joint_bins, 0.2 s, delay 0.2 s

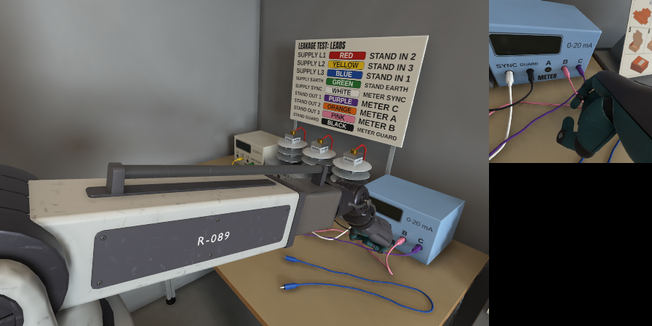R joints 11 76 100 -11 -38 55, 736 -127 76, 27 29 -92, 62 -78 -7, 3, tips 18 32 104, 18 64 105, 6 36 86, -8 31 78, -18 32 70. Torso joints 702. Base. Camera 61 -284 557, 69 62 -38, 67 -74 1

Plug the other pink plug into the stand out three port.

134 127 122 179 111 41 6 128 128 128 128 128 128 128 128 128 128 128 128 128 128 128 128 128 128 128
